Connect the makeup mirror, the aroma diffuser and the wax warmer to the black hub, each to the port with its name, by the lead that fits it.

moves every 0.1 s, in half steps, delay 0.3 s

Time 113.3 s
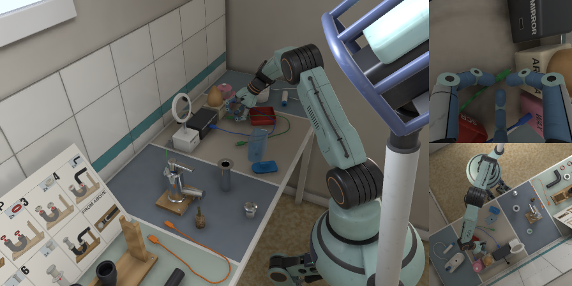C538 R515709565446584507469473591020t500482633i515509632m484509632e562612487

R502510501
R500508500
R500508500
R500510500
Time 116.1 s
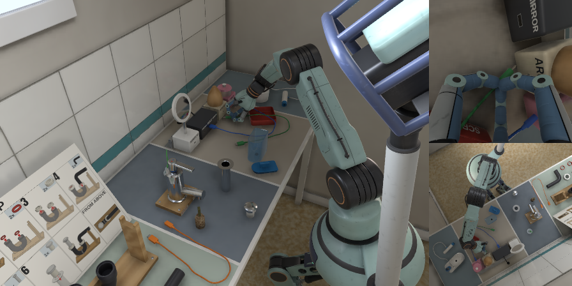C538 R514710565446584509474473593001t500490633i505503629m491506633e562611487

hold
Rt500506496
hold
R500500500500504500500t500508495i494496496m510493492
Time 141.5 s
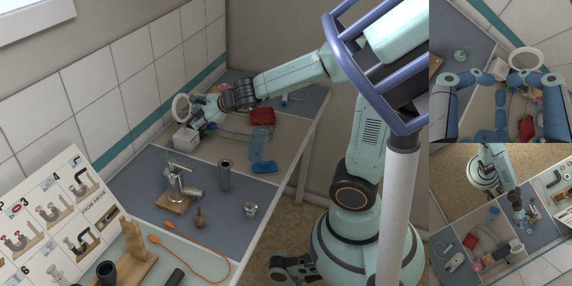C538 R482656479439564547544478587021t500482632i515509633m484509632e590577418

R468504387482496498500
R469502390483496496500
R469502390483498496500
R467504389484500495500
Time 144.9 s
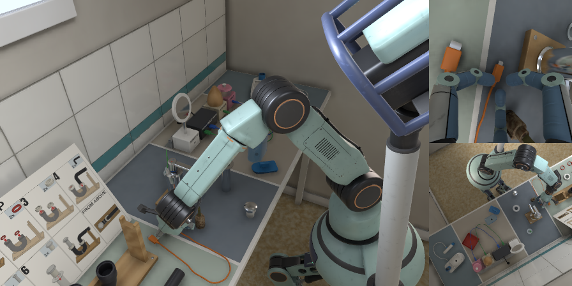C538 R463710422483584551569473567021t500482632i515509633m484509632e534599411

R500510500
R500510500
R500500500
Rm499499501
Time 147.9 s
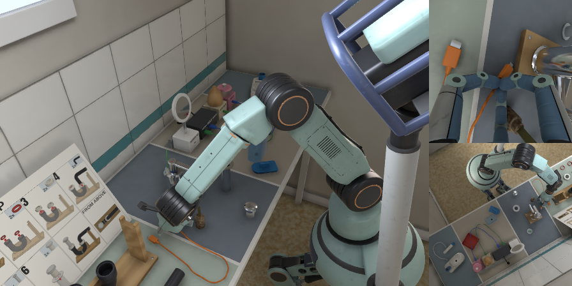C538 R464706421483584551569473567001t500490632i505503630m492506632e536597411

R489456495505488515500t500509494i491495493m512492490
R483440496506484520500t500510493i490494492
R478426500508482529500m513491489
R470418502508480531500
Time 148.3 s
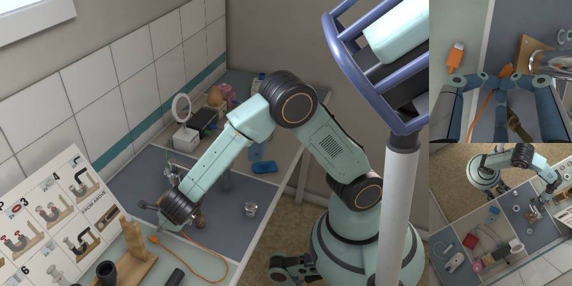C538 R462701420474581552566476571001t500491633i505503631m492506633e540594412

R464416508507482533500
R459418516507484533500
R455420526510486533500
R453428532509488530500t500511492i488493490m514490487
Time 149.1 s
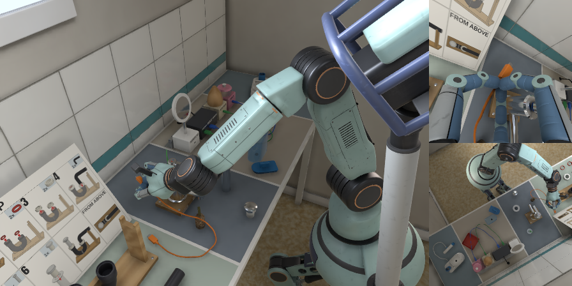C538 R445668428431554549555494583000t500491633i505503631m492506633e555585419

R477472585514496516500i485491487m518488484
R492482590514496511500
R511492590514498504500t500512491i487492489m516489486
R523500591513498501500t500510492i489494491m513491488
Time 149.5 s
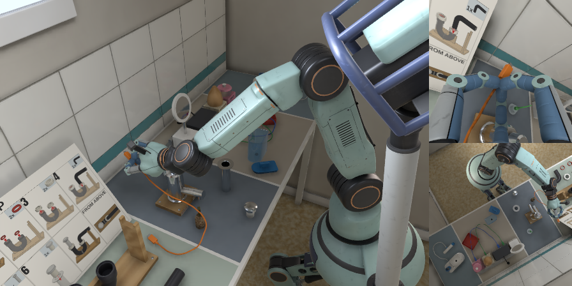C538 R437659444423539550552494585000t500491633i505503631m492506633e555585422

R535508586511498498500
R546514584510498495500
R556518579510496492500
R562524570509498489500
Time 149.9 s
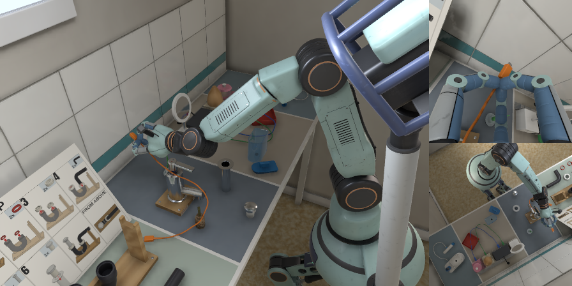C538 R441658463421533552550487585000t500491633i505503631m492506634e558584426

R565532565507498485500
R565538561505498484500
R568544558502498482500
R569548551500498481500
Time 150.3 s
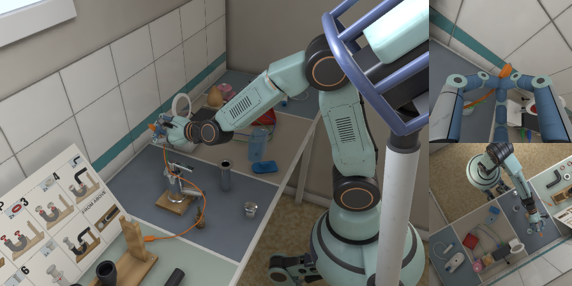C538 R454664478422536552546477586000t500491633i505503631m492506634e563582428

R567550548500498481500t500511492i488493490m514490487
R564554548500500478500i489494491m513491488
R559558549498500477500
R557562548495500478500
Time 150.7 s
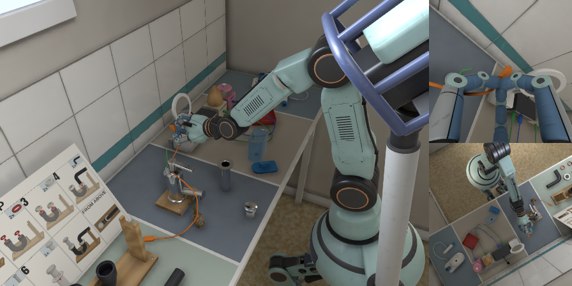C538 R469674490426546550541471587000t500491633i505503631m492506633e565581430

R550566549495500478500
R544568547495498478500i488493490m514490487
R537568543495498478500i489494491m513491488
R529564536494498480500
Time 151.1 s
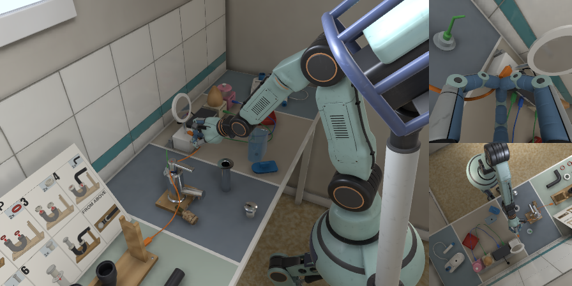C538 R480686498434557548536468587000t500491633i505503631m492506633e563582433

R520556525494498484500
R513546518494496487500
R507532512497496491500
R503520507497498493500
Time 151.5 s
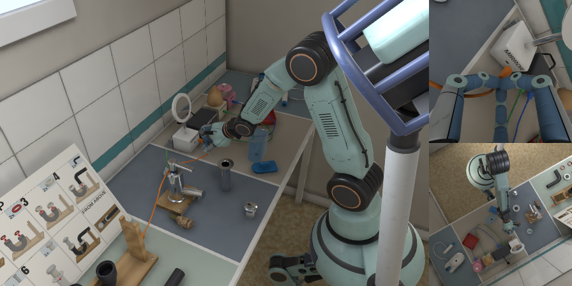C538 R488702507443569544528467590000t500491633i505503631m492506633e556587443

R501510503
hold
hold
hold
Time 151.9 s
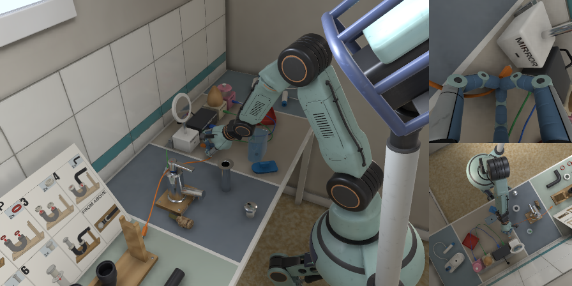C538 R489707509446573541525467591000t500491633i505503631m492506633e553590446

hold
R500500500503498502500
R502500501506494506500
R501500503507488512500
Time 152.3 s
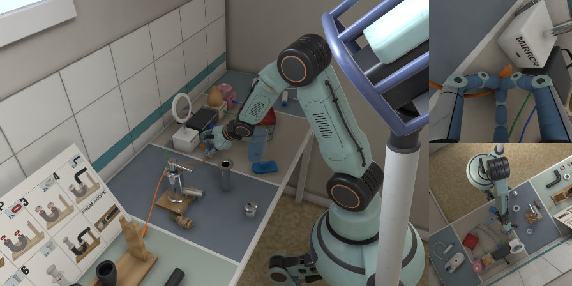C538 R489707509446573541525467591000t500491633i505503631m492506633e553590446

R500500504509486515500
R501500503511484516500
R500498500511484516500
R501498498507486514500
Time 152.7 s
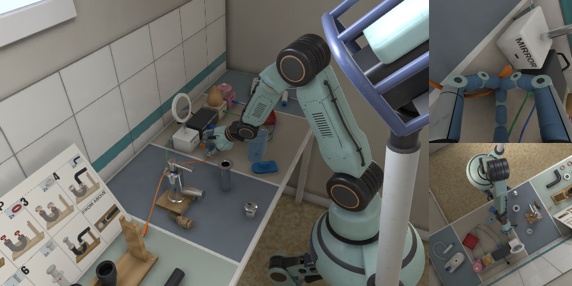C538 R489707509438567541521464591000t500491633i505503631m492506633e553591448

R501498498503492509500
R500500500502496504500
R500500500
hold
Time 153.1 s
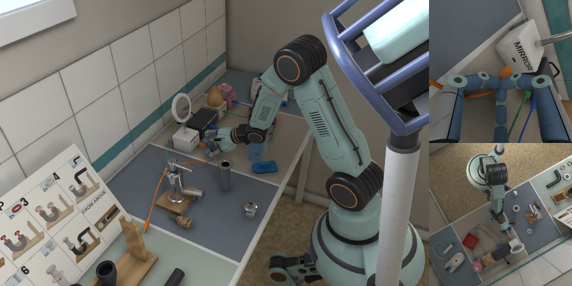C538 R488706509428558538516462591000t500491633i505503631m492506633e552592452

hold
hold
R496500502
R491500503
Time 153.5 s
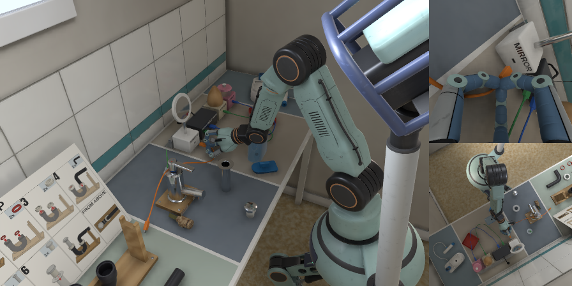C538 R488706509427557537516461591000t500491633i505503631m492506633e552593452

R488500504
R490500505
R491500503
R491502503
R490500505
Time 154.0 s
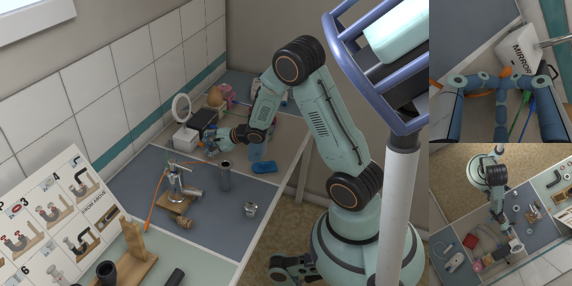C538 R486706509427557537516461591000t500491633i505503631m492506633e551593453

R488500507
R490500505
R487500506t500512491i488493489m515490486
R486500507t500513490i486492488m517489485
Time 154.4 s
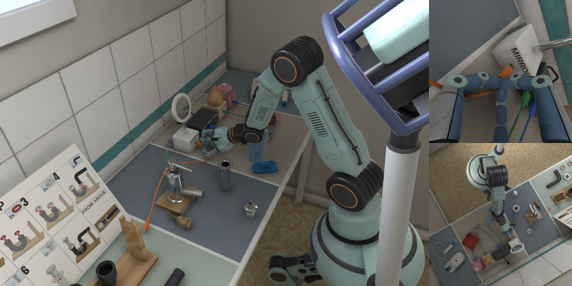C538 R484706510427558537516461591000t500491633i505503631m492506633e550594453

R485500509t500514489i485491486m518488483
R482498510
R479498510
R475498513
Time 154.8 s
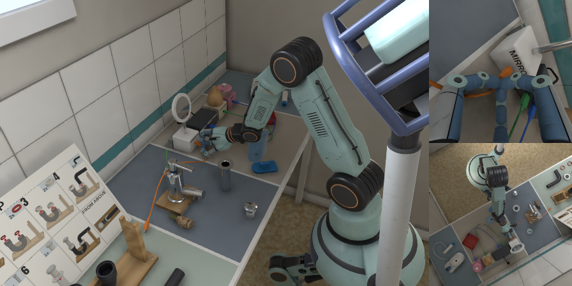C538 R483707511427558537516461591000t500491633i505503631m492506633e550594453

R472500513
R469500516
R468500517
R468502517
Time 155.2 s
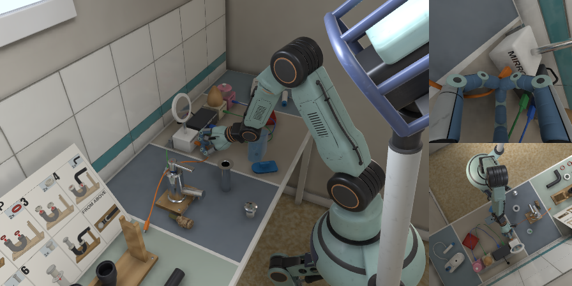C538 R483706511428558537516461591000t500491632i505503630m491505633e549594453

R496502502500500500500
hold
hold
R493500503501500503500
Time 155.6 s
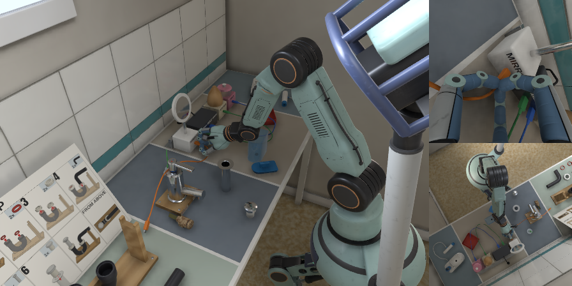C538 R482706512428558537516461591001t500490632i504502629m490505633e550594453

hold
hold
R500500500
R504500498
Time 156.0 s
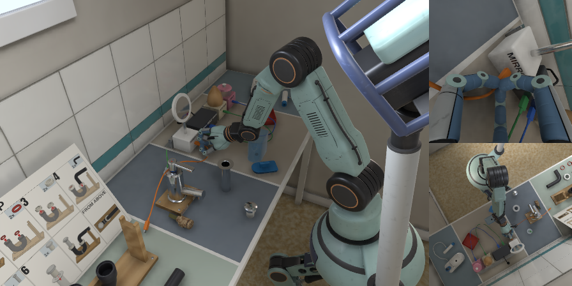C538 R482706512428558537516462591001t500491633i504503630m491505633e549594453

Rt500513491i487492490m518490485
Rt500511493i490494492m515491488
hold
Rt500511492
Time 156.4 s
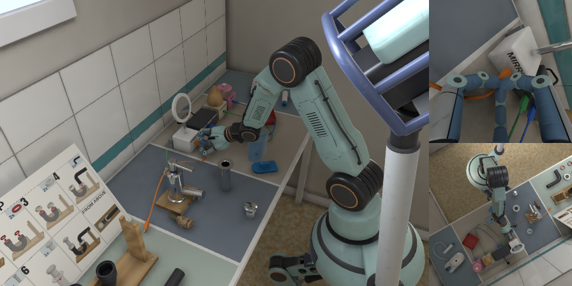C538 R482706511427558537516461591000t500491633i504503631m491506634e550594453

hold
R503500499t500506494i495496495m510493491
Rt500497498i504501499m501499496
Rt500491499i510505501m494503498
Rt500490500i511506502m492504499
Rt500491501m492504501
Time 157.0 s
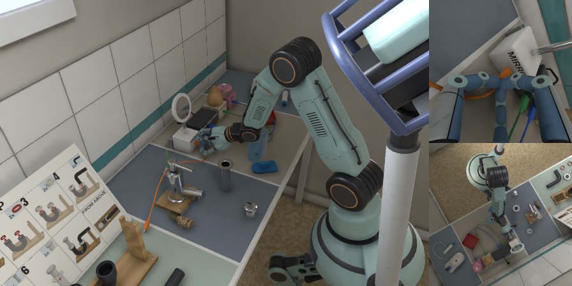C538 R483707511427558537516462591001t500491633i505503631m492506634e550594453

Rt500494500m496502501
hold
hold
Rt500501500
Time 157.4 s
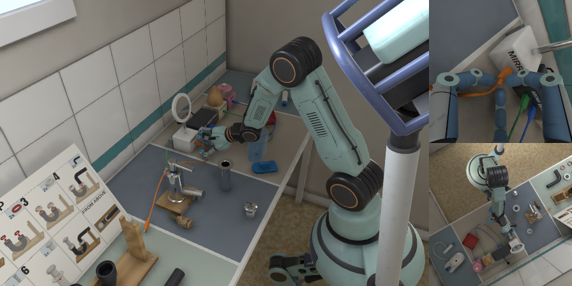C538 R483707511427558537516462591021t500480633i515509633m484509633e550594453

Rt500501500
R501496498
R504492498502500501500t500501500
R505484496t500501500
R505474496503500502500t500502500
R504458493508498503500
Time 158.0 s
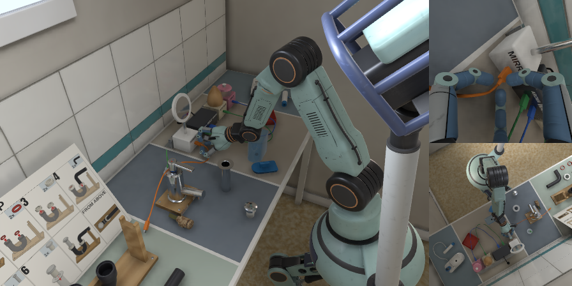C538 R483706511427558537516461591022t500480632i516509633m484509633e550594453

R505440489513496501500
R501424484518494497500
R495412478523492493500
R493404474529490492500
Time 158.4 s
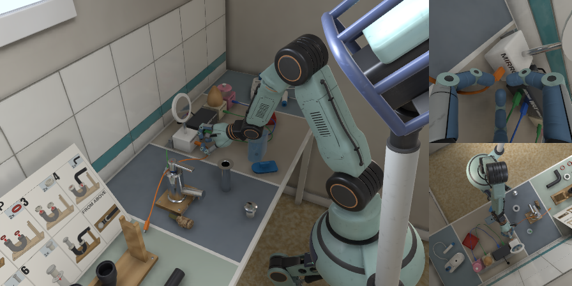C538 R484699510426555539516457589021t500482632i516509633m484509633e555589447

R491398470531488492500
R492394469531486492500
R491400466530486491500
R488408459528486490500
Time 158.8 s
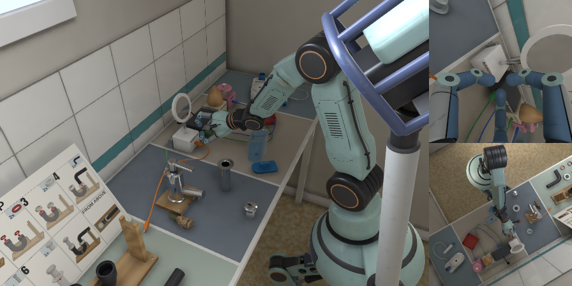C538 R483679505426550545508440580021t500482632i516509633m484509633e567581432

R483422449525484487500
R478444434521480485500
R474466419517476485500
R468484408514472483500
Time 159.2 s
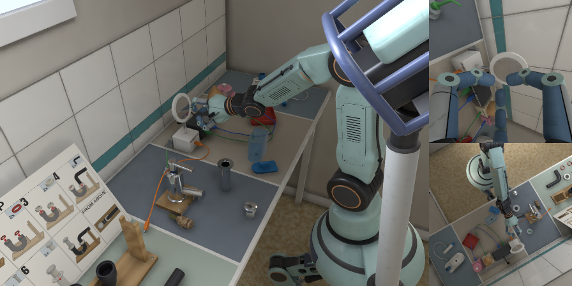C538 R481660498425546547497426567021t500482632i516509633m484509633e578578422

R464494404513470480500
R459500400511470476500
R452502398508468472500
R446502399510466478500
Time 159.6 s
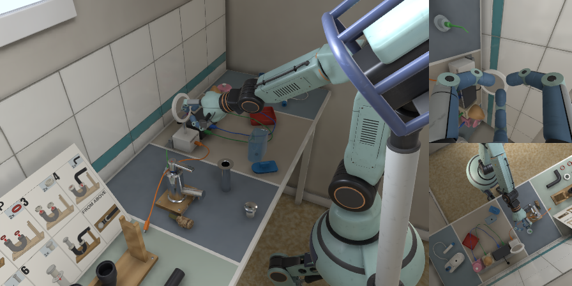C538 R475651479422549539474418551021t500482632i516509633m484509633e589577418

R443504399511464486500
R442504398511462486500
R442504398511462483500
R445506401509464482500
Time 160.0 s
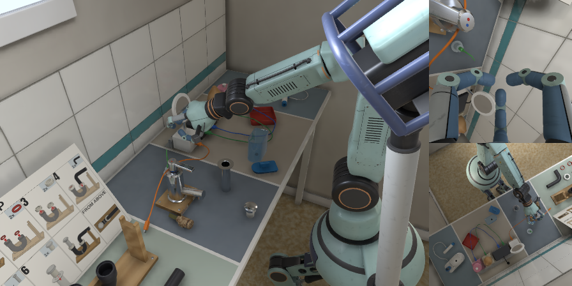C538 R465651458424560526450421535021t500482632i516509633m484509633e587577421

R451508407508466484500
R461518423508468484500
R470532436509472482500
R479546458509478479500
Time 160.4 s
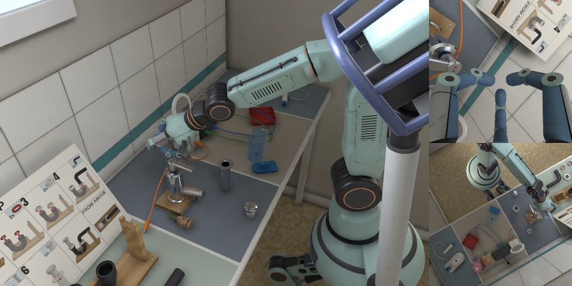C538 R453652437427568511434426513021t500482632i516509633m484509633e578578424

R486556477508482477500
R493564486508484477500
R494568491508486477500
R495568492506486475500
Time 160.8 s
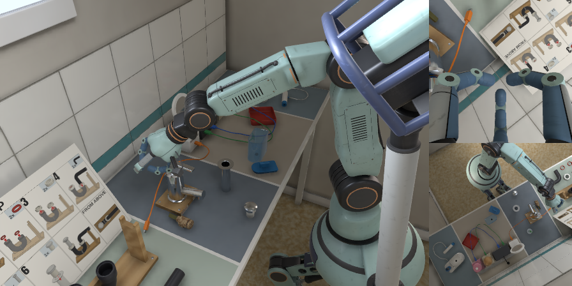C538 R448660425437577503422437494021t500482632i516509633m484509633e566581424

R494570494505486477500
R494570494505486477500
R494568491505484477500
R494568491503484476500
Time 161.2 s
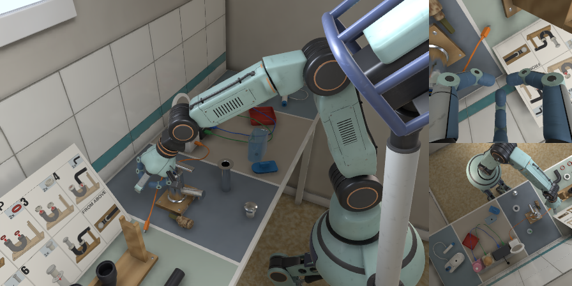C538 R447675423452588502414453482021t500482632i516509633m484509633e554585424

R494568494502486478500
R496560495502486482500
R499548494501488484500
R498534496500492488500
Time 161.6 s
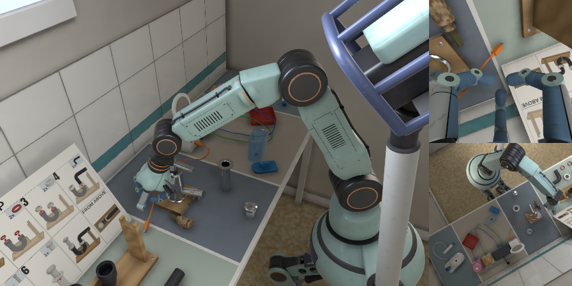C538 R446690422468595500409469471021t500482632i516509633m484509633e541593424

R498524496500496493500
R501512498
R500502500500498500500
hold
